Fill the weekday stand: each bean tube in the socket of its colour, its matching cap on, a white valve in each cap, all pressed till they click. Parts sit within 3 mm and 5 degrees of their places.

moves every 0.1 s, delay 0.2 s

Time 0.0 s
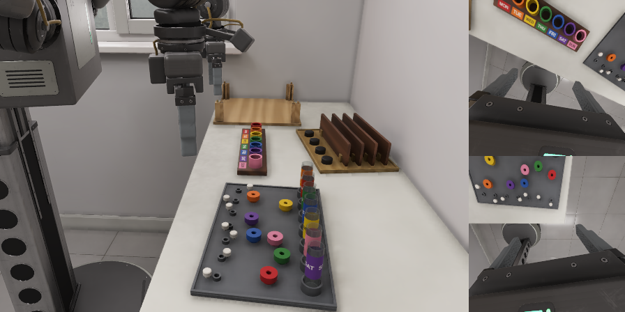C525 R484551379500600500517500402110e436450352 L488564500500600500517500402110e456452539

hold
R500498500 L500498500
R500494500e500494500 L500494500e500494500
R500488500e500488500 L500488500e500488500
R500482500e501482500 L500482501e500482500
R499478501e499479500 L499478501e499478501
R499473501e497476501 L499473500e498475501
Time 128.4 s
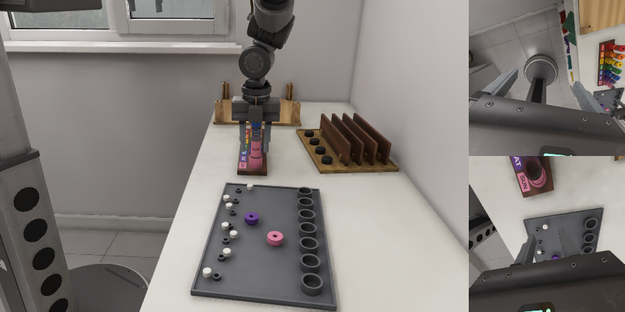C525 R514593449500600500600500494045e518473411 L427517573500600500586500448110e377406574

R496520449
R495520449
R496520452
R497520462
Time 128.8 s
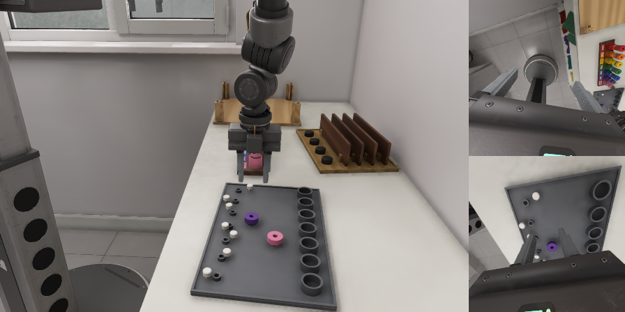C525 R512601427500600500600500494045e516472408 L427517573500600500586500448110e377406574

R497518473
R498514486
R499508495
R499504500
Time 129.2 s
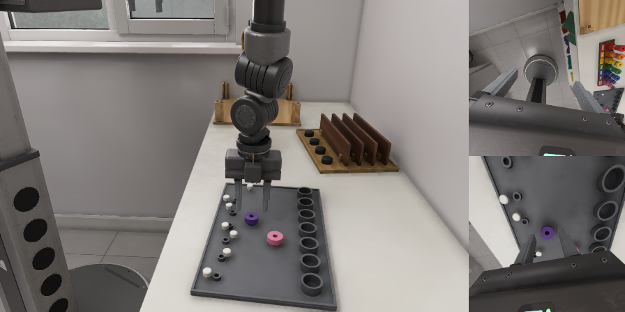C525 R511609415500600500600500494045e516476408 L427517573500600500586500448110e377406574

R500501500
hold
hold
R500503500
R500506501
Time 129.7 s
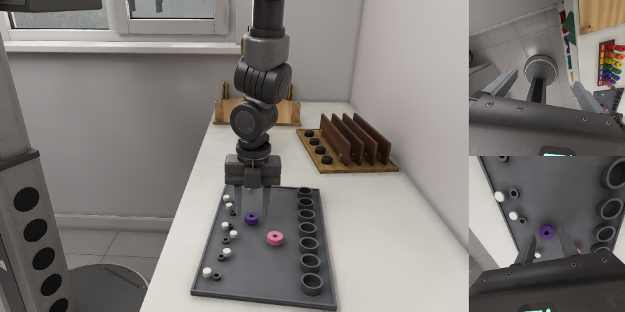C525 R511610415500600500600500494045e516478408 L427517573500600500586500448110e377406574

R499508501
R499509501
R500506500
R500503500
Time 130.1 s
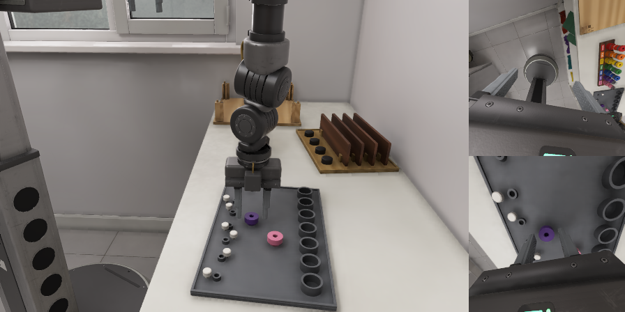C525 R511613415500600500600500494045e516481409 L427517573500600500586500448110e377406574

hold
hold
R500500500500500500460
R500500500500500500460
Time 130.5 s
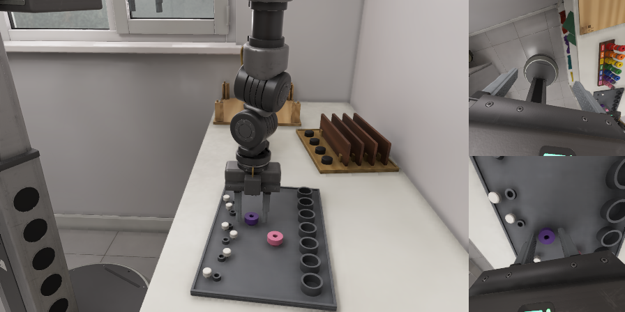C525 R511614415500600500600500494045e516481409 L427517573500600500586500448110e377406574

R500500500500500500460
R500499500500500499469
hold
R499494500
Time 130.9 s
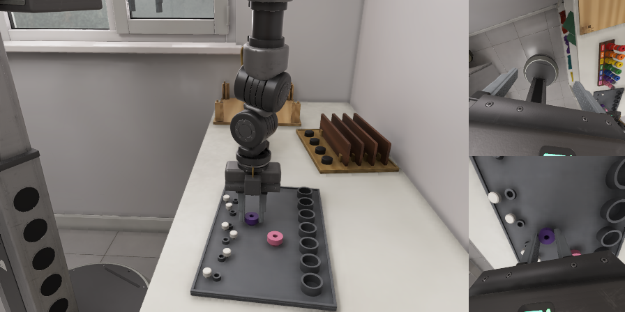C525 R511614415500600500600500494030e516481409 L427517573500600500586500448110e377406574

R499488502
R501478513
R503471527
R504470540
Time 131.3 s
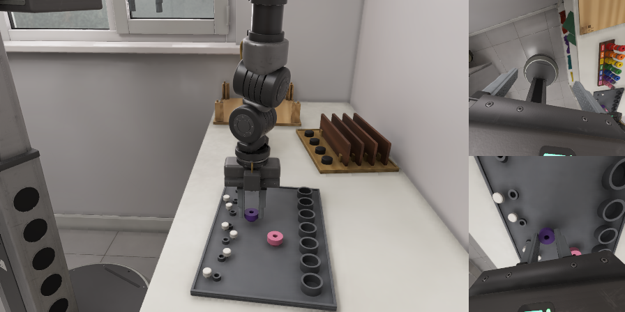C525 R511609417501600500600499494030e516477408 L427517573500600500586500448110e377406574

R504474548
R504477552
R505477553
R504478552500500501500
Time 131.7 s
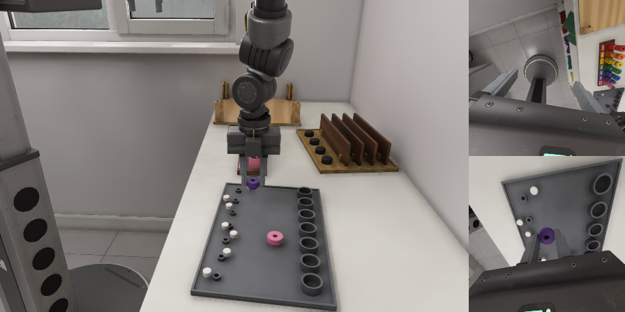C525 R513598436501600500600499494030e517471408 L427517573500600500586500448110e377406574

R504478553
R504479552
R504479552e510514524
R505483553
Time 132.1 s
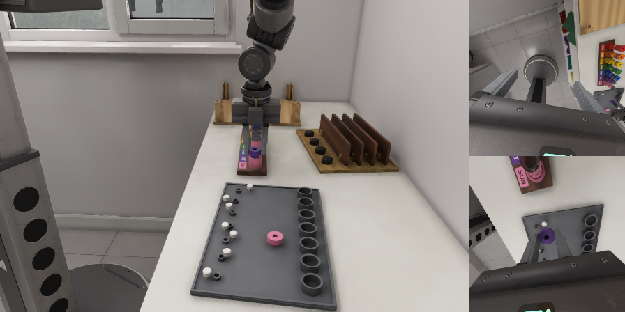C525 R514588457500600500600500494030e519475413 L427517573500600500586500448110e377406574

R505487555
R504491554
R504495551
R503503539
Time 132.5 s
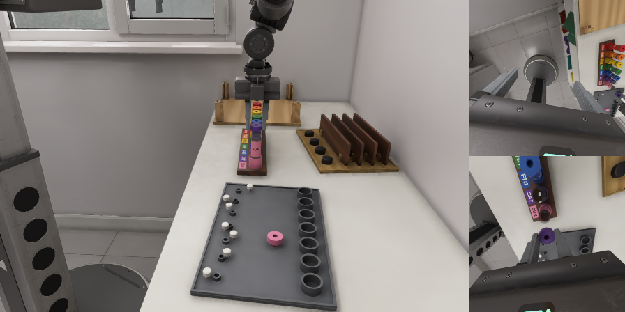C525 R516582480500600500600500494030e524482428 L427517573500600500586500448110e377406574

R501510524
R501511511
R500509503
hold
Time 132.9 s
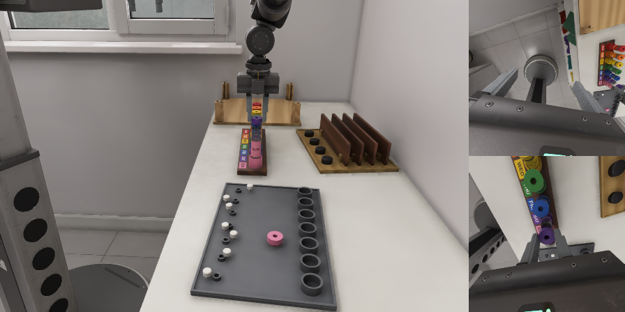C525 R517585492500600500600500494030e525489438 L427517573500600500586500448110e377406574

hold
hold
R500500500
hold
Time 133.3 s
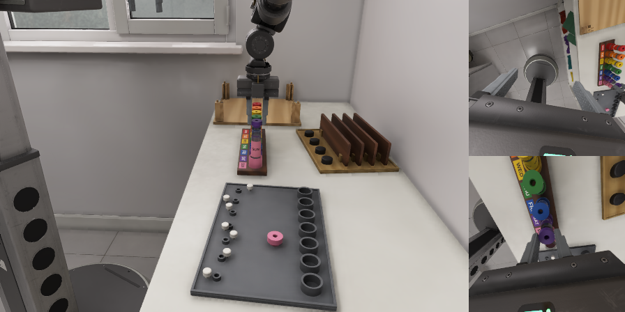C525 R517586492500600500600500494030e525489438 L427517573500600500586500448110e377406574

R500502500
R499504500
R499505500
R499506500
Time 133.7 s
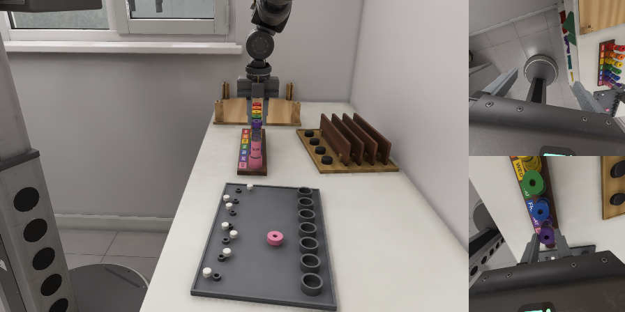C525 R517587492500600500600500494030e525490439 L427517573500600500586500448110e377406574

R500507500
R500508500
R500508500
R499507500
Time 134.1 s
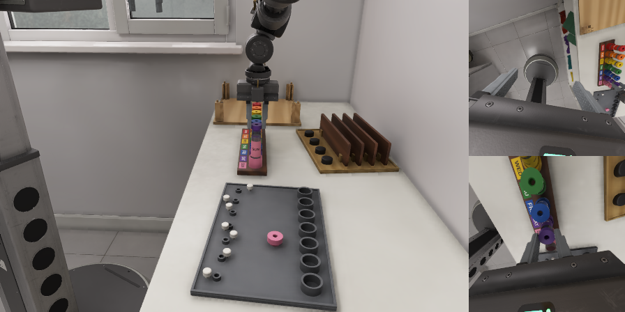C525 R517590492500600500600500494030e524491439 L427517573500600500586500448110e377406574

R499510500e500502504
R500513500
R500515500
R500517500
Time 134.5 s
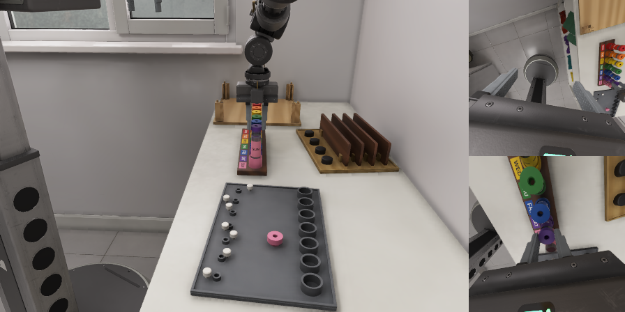C525 R517590492501600500600499494030e525491440 L426517573500600500585500448110e377405575

hold
R500516499
hold
hold
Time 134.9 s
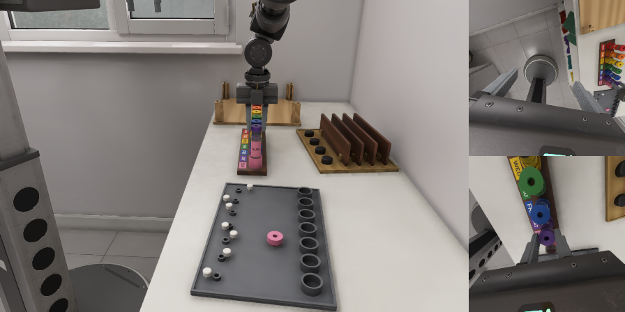C525 R517591492501600501600500494030e524491440 L426517573500600500585500448110e377406575

R500507498
R500501498499499501515
R500500499
R500500500500500500500
hold
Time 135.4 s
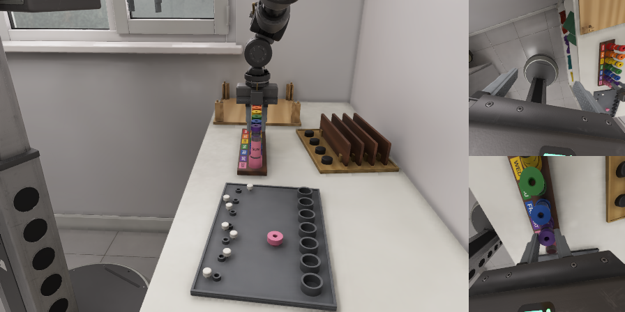C525 R517592492500600500600500495042e525491440 L427517573500600500586500448110e377406574

R499497499
R499490499
R500483498
R501480490
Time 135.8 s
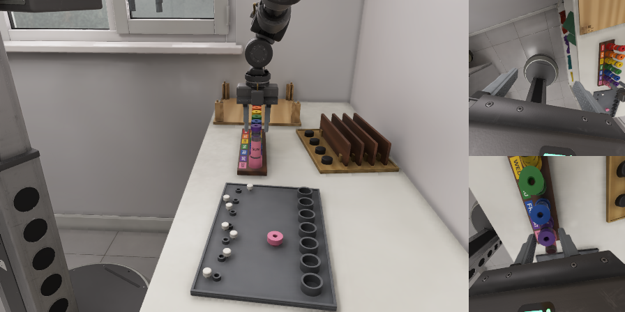C525 R517591492500600500600500495045e525490439 L427517573500600500586500448110e377405574

R502481478
R502490461
R501502448
R502510442
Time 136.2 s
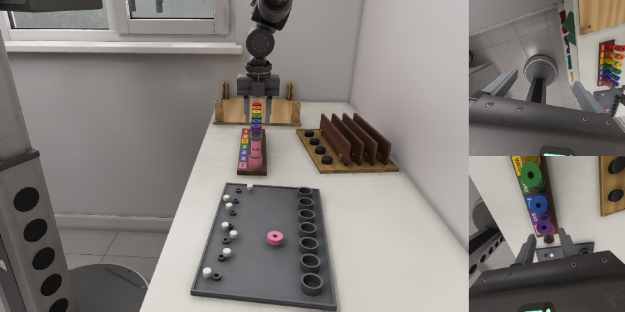C525 R518583486500600501600500495045e524484430 L427517573500600500586500448110e377405574

R503513443
R503515443
R503516445
R502516444
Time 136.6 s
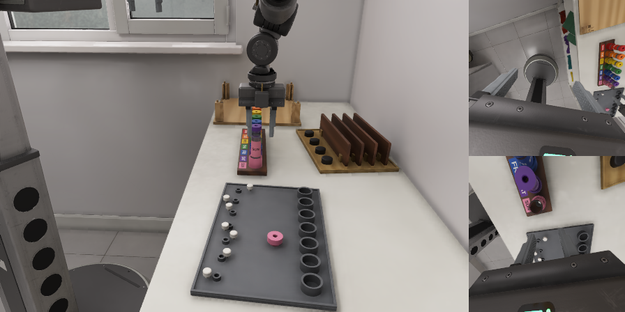C525 R519587462500600500600500495045e520475415 L427517573500600500585500448110e377405574

R503516444
R502516443
R502516443
R503516444
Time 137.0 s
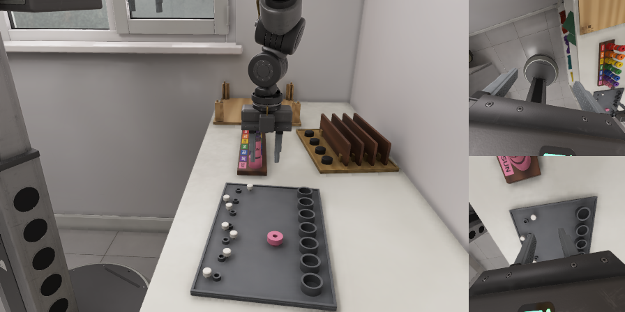C525 R520594439500600500600500495045e517469408 L427517573500600500586500448110e377405575

R503516445
R502517444
R502517447
R502517456
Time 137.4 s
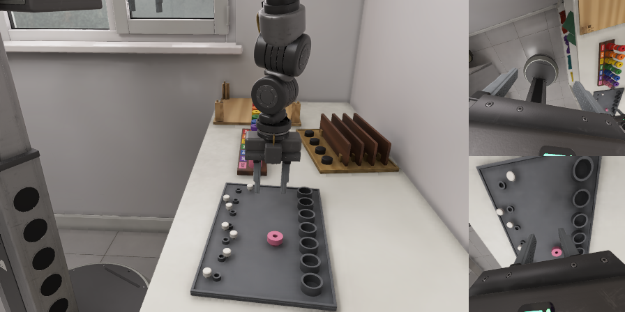C525 R522601415500600500600500495045e516470406 L427517573500600500586500448110e377405574

R502516468
R500513484
R500509494
R500504499
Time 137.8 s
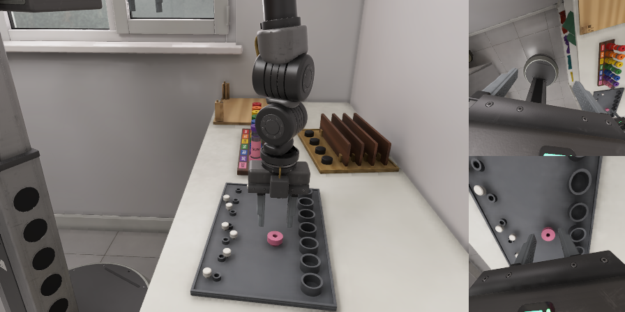C525 R522608398500600500600500495045e515477407 L427517573500600500586500448110e377405574

hold
hold
hold
R500503500
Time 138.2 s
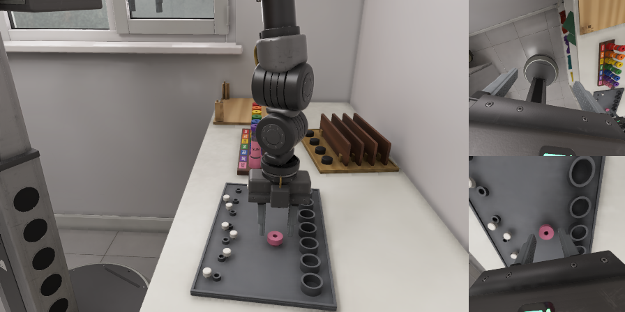C525 R522610398500600500600500495045e515478407 L427517573500600500586500448110e377405574

R499506500
R499509500
R500509500
R500506500
R500503500
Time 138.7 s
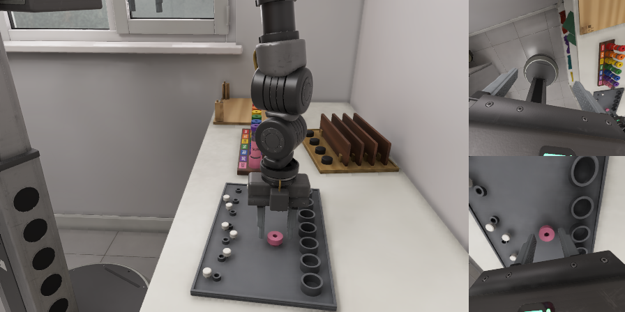C525 R522613398500600500600500495045e515481408 L427517573500600500586500448110e377405574

hold
R499500500
R499499500500500500460
R500500500500500500460
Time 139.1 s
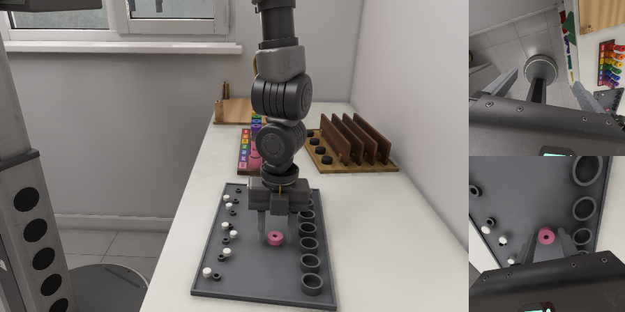C525 R522614398500600500600500495045e515482408 L427517573500600500586500448110e377405574

R500500500500500500460
hold
R500499500499500500470
hold
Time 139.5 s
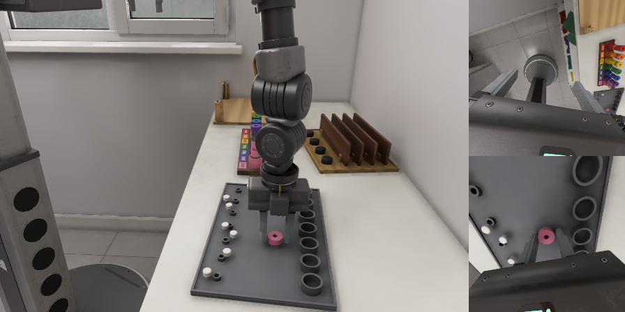C525 R522614398500600500600500495030e515482408 L427517573500600500586500448110e377405574

R500499500500500500500
R499495500
R499489502
R499480512
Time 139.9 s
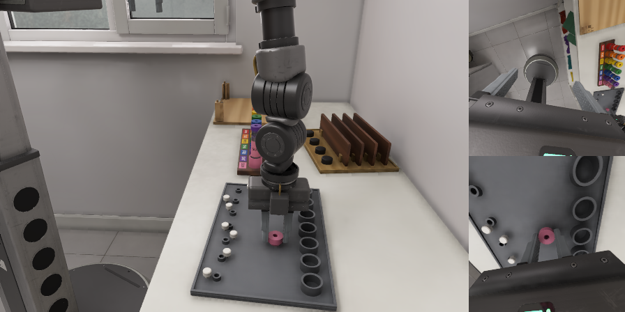C525 R522614398500600500600500495029e515481408 L427517573500600500586500448110e377405574

R498474525
R498475539
R497480547
R496482551
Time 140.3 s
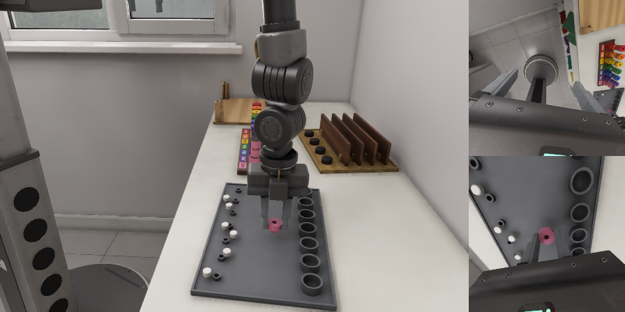C525 R522605404500600500600500495029e516471406 L427517573500600500585500448110e377405574

R497483552
R497484551
R497483552
R496483552
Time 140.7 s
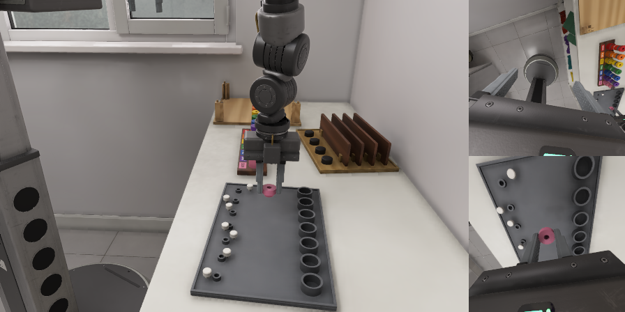C525 R520598426500600500600500495029e516468407 L427517573500600500586500448110e377405574

R496483552
R496483552
R497484552
R497484552
